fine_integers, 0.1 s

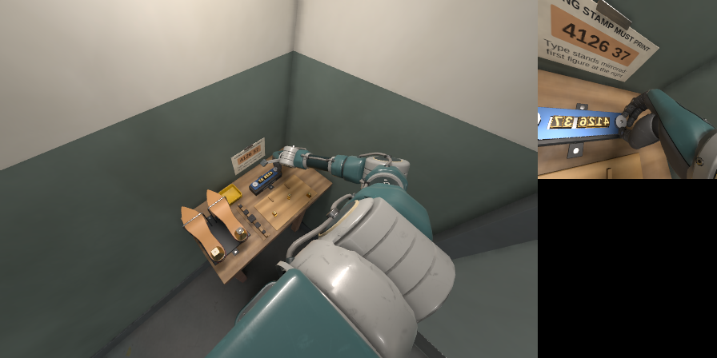R 495 -464 862, 1 0 -100, 88 -47 1, 11, tips 15 32 123, 22 63 125, 6 52 122, -10 43 56, -22 42 51. Base. Head -42 55. Camera 105 -57 1578, 42 -38 -82, -67 -74 0
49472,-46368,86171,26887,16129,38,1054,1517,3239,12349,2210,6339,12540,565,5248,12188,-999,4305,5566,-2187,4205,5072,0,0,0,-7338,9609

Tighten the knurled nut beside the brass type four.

49694,-45932,86185,26989,15980,17,55,2736,5663,11283,2025,4413,11735,563,5445,12241,-992,4264,5570,-2152,4203,5069,5,9,4,-7334,9607
